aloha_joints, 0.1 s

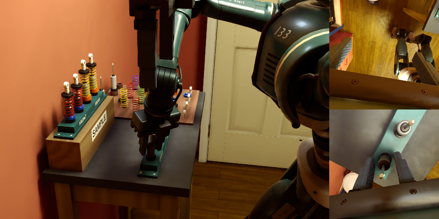R joints 105 -6 -118 92 -85 74 -37, 402 44 52, 18 -21 -96, -74 -67 0, 36. L joints 1 121 31 104 130 -108 29, 316 366 388, 0 0 -100, 0 -100 0, 110. Torso joints 405. Base. Camera 218 835 547, 17 -89 -43, -98 -19 1
[0.020, 2.109, 0.535, 1.822, 2.266, -1.889, 0.514, 1.00, 1.832, -0.107, -2.055, 1.614, -1.488, 1.284, -0.645, 0.32, 0.405, 0.000, 0.000, 0.000]

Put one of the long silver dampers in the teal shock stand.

[0.019, 2.109, 0.535, 1.822, 2.267, -1.889, 0.515, 1.00, 1.882, -0.066, -2.007, 1.641, -1.453, 1.315, -0.707, 0.32, 0.405, 0.000, 0.000, 0.000]
